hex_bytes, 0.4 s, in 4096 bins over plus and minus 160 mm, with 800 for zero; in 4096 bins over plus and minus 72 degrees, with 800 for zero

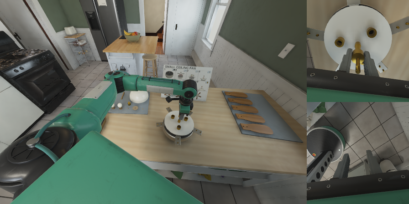R 580 377 -199, 0 100 0, 86 0 -52, 38. L 168 507 384, 0 100 0, 17 0 98, 26. Base. Head 30 45. Camera 678, 0 71 71, 100 0 0

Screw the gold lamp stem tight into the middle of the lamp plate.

800800800800800800A7C7FC8048098057FBD91FFF800800800800800
